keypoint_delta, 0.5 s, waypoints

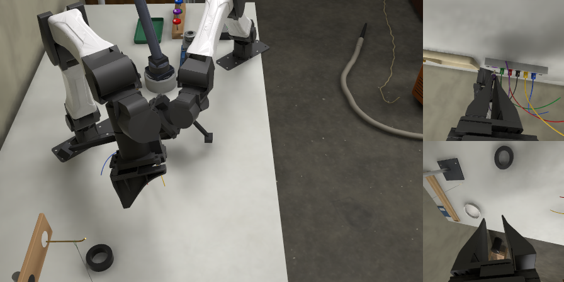R -179 701 532, 17 93 -34, -8 36 93, 34. L -169 859 851, -81 58 8, -11 -1 -99, 6. Camera 1701, -1 72 70, 100 2 0

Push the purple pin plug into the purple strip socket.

R500500500500500500500500500 L501504501501502508500501496
